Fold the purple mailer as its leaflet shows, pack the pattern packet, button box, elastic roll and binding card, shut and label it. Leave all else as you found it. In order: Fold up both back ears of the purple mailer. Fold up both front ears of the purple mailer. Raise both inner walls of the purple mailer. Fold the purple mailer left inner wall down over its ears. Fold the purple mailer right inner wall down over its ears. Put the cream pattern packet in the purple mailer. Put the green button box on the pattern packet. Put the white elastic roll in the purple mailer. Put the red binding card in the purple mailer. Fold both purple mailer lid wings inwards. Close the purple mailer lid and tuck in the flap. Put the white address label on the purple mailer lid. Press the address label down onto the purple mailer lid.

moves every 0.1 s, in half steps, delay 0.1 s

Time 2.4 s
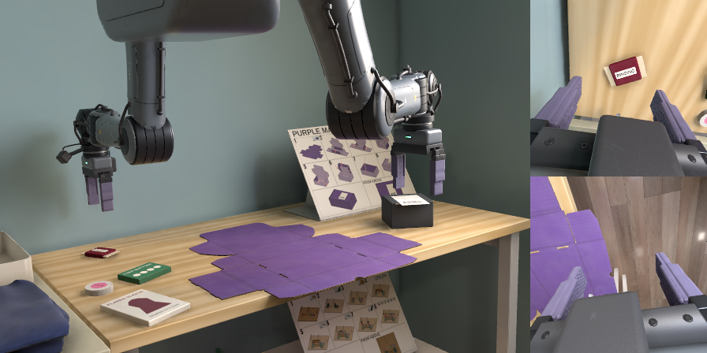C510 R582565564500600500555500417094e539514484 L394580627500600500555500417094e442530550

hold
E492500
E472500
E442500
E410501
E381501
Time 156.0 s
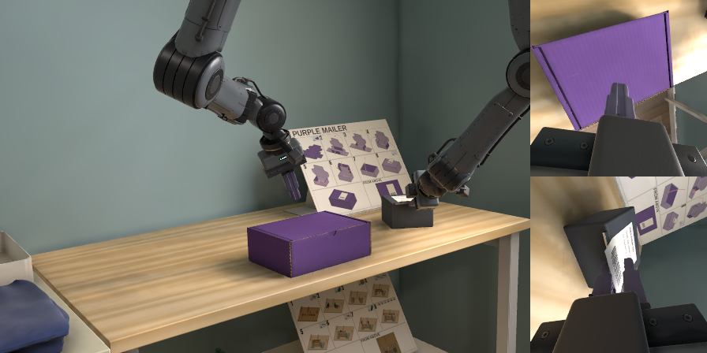C510 R601590650495542590498409542002e637504548 L518571589528591532593467513000e472498496

hold
R501488498 L499500502
R501468494 L496500505
R500442485 L494500508
R500418480 L495500506
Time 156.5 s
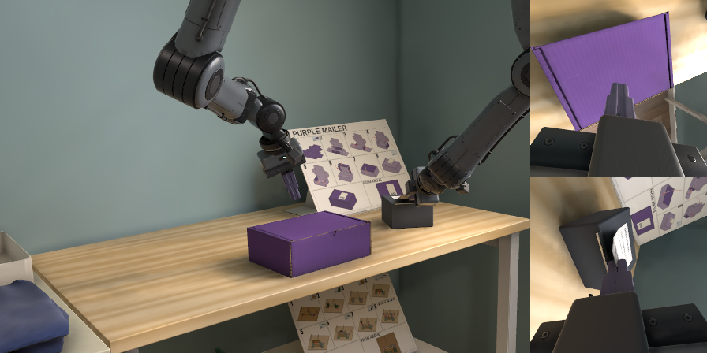C510 R601586649495542590498409542000e640503547 L518571590528591532593467513000e472498496

R489412475501496498500 L496500509
R464426464501492498500 L495500511
R439452450502488501500e522492481 L493500510
R423480442502482501500e502498486 L492500507
R415496441502480501500 L495500506
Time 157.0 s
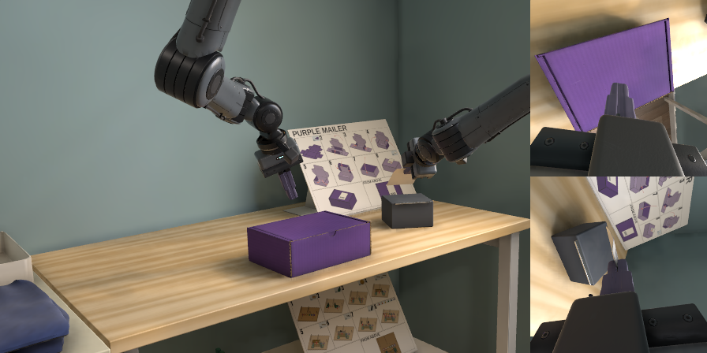C510 R592566638488542590494409542000e653499538 L516571593528591532593467513000e472497499

R410500437500480500500 L494500508
R412500437500480500500 L494500508
R414500438500480500500 L494498508
R413500440500480500500 L494500508
R411500439500480500500 L493500510
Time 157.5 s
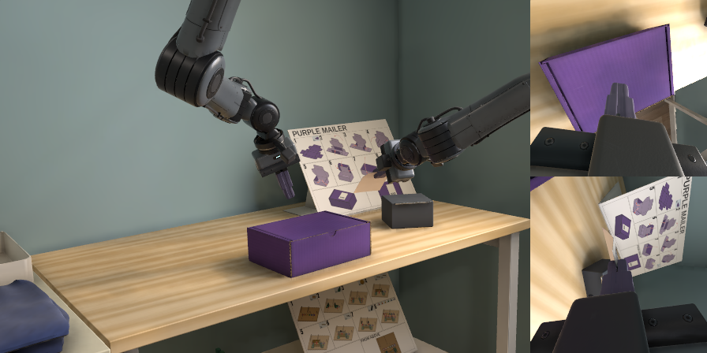C510 R571566623473542587487409540000e648501534 L515571595528591532593467513000e472497500

R412502437500480500500 L494500508
R413502436500480500500 L494500508
R413500436499480502500 L494500508
R412498437499480502500 L494498508
R420508443500482500500 L494500508
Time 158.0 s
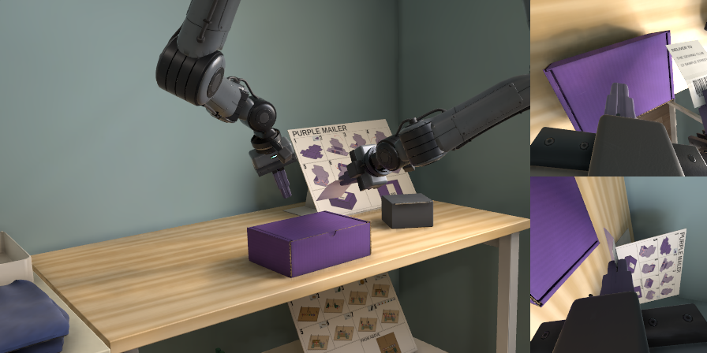C510 R546566605457542580480409538000e640503531 L513571597528591532593467513000e472497502

R436524453500486500500 L493500510
R460538466500490500500 L493500510
R485550480500494500500 L496500509
R503554488 L507508514
R510550487 L524520524
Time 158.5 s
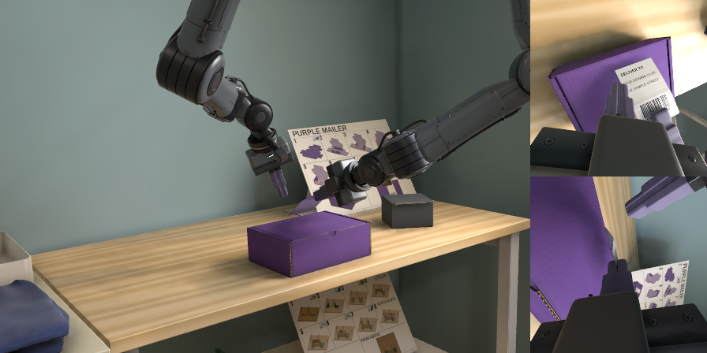C510 R532574594448542575476409535000e630505530 L511571599528591532593467513000e472496505

R511544485 L539528531
R510540487 L543530535
R507528490 L540532534
R504514495 L533534529
L527536519
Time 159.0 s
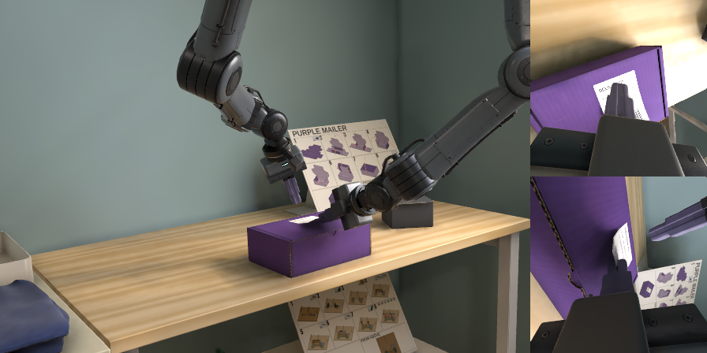C510 R534585591448542575476409535000e624505529 L520579608528591532593467513000e480497514

R500500500 L516538512
L508536506
L504530502
L500518500
hold
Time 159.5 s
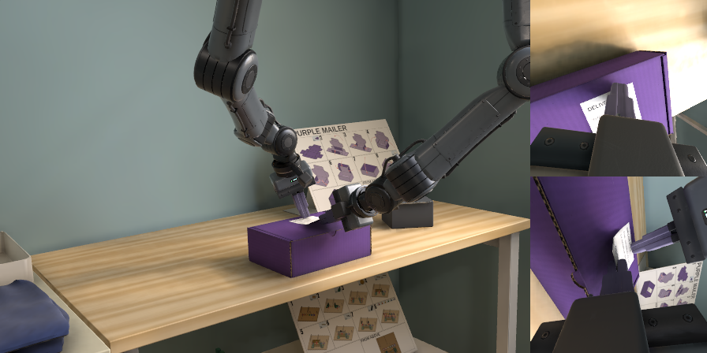C510 R534586591448542574476409535000e624505529 L525588611528591532593467513000e486497520

L500508500
hold
hold
R501500498500500500510
R501500498500500500509
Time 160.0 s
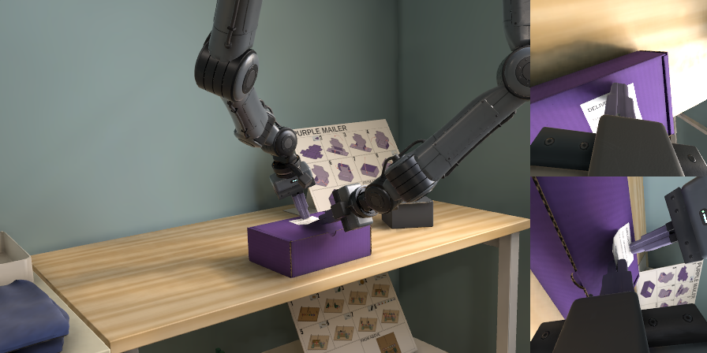C510 R534586591448542574476409535000e624505529 L525588611528591531593467513000e486497520

hold
hold
hold
hold
R506494496
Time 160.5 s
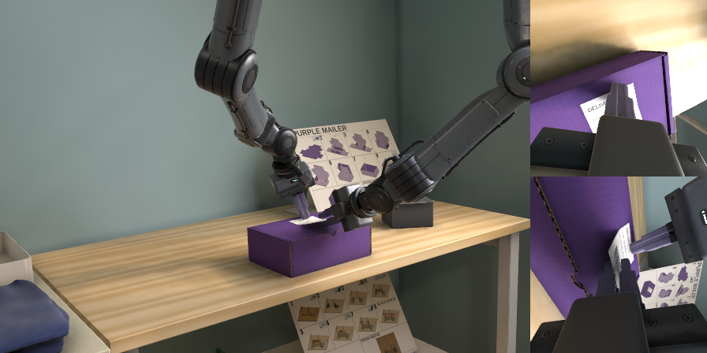C510 R534586591448542574476409535009e624505529 L525588611528591531593467513000e486497520

R514484484
R522478471
R529474461
R525478465
hold
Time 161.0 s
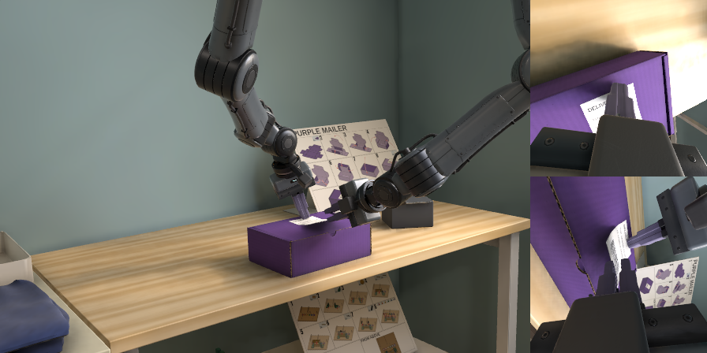C510 R538581585448543574476409535009e631504525 L525588611528591531593467513000e486497520

hold
hold
hold
R480506528
R460516558
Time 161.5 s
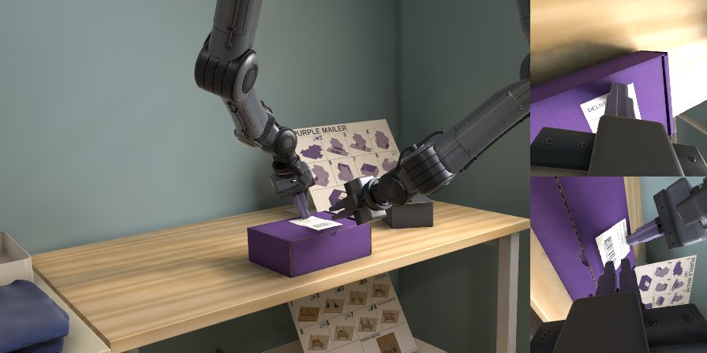C510 R540580583448542574476409535009e633503524 L525588611528591531593467513000e486497520

R456524568
R465534552
R480532528
R496524509
R509518491
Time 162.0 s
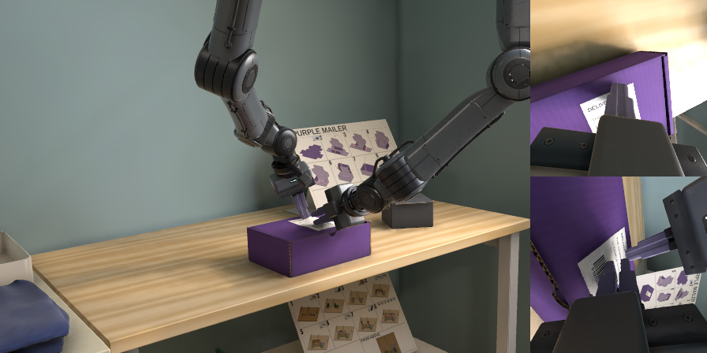C510 R530587596448542575477409534007e620505532 L524588612528591532593467513000e486497520

R518516480
R525516470
R529516461
R534518456
R531518457
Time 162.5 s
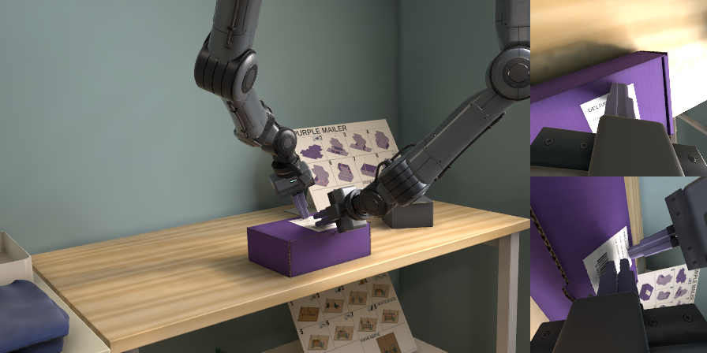C510 R532587594448539576478408533006e620505530 L525588611528591531593467513000e486497520

R522516473
R512514484 L503506495
R510514489 L505496489
L515484478
L533488452e488512455
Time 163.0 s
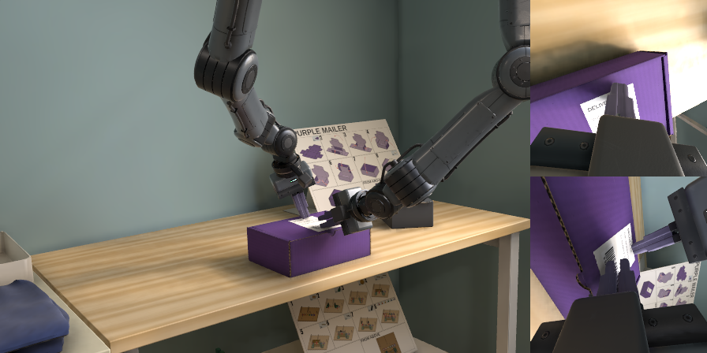C510 R534587591448540575478408533006e622505529 L525588611528591532593467513000e486497519

L547500431e491516443
L538512441
L520516472
L506514492
L500512500
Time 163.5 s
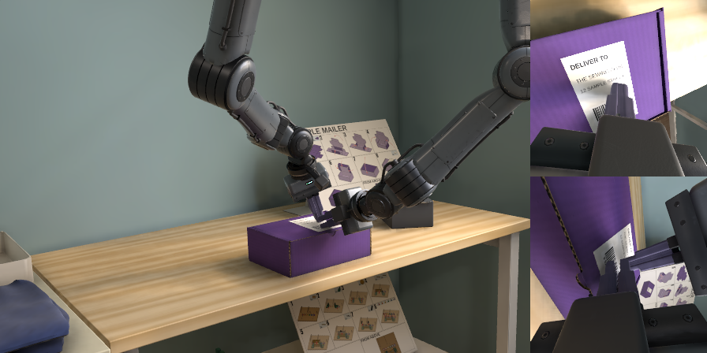C510 R534587591448540575478408533006e622505529 L533588599527591532593467513000e485500509

L489508515
L476506533
L463504551
L457506555
L459508551
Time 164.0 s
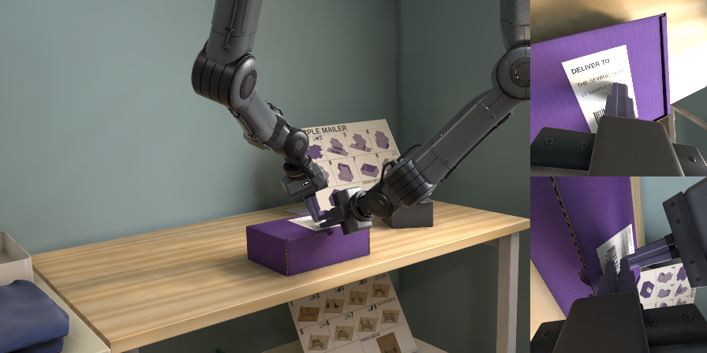C510 R534587591448540575478408533006e622505529 L530588605529591530593466513000e486498516

R511508485 L459502551
R513488482 L467476538
R513466482 L493452510
R507466490 L504462495
hold
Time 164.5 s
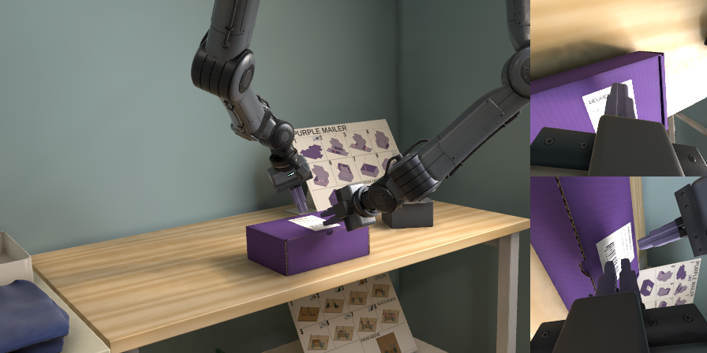C510 R536584589448542575476409534009e627505527 L524583612528591531593467514000e484497520

hold
hold
R510478487500500500540 L492472488500500500540
R520454476500500500540 L483446475500500500540e467500467
R529450471500500500540 L480446458500500500540
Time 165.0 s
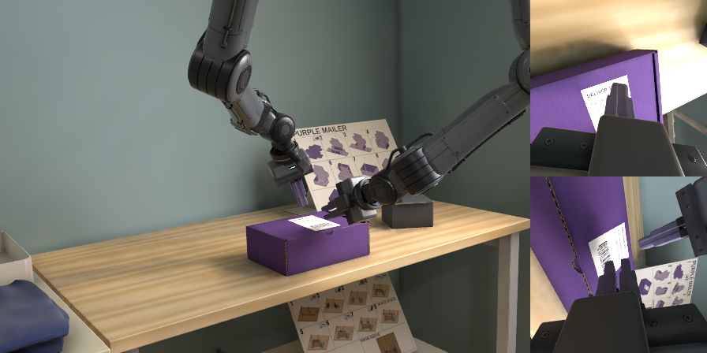C510 R537580588448542575476409535009e631504526 L523578611528591532593467513000e482497517

R532454478500500500540 L481456450500500500540
R542462482500500500540 L482466443500500500540
R548468487502500501540 L483470441500500500540
R551472490502500501540e556482504 L483472441498500499540
R551472490500500500533 L484472440498500499540
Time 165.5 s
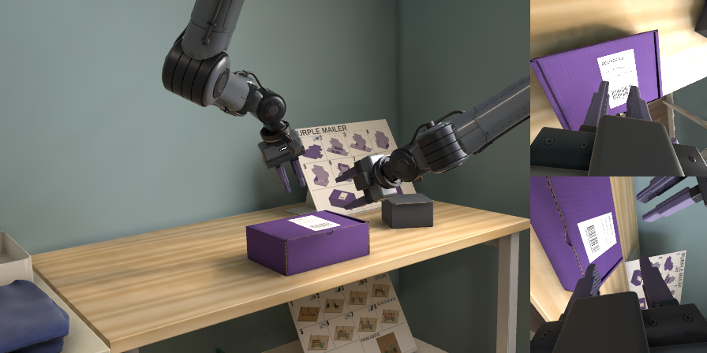C510 R547568582448543574476409535062e646500523 L518566597527591532594467514033e473497503

R551472490 L481472441500500500540
R550474488 L482472439500500500532
R550474488 L483472441
R546474491 L485474447
R529484494 L492484465
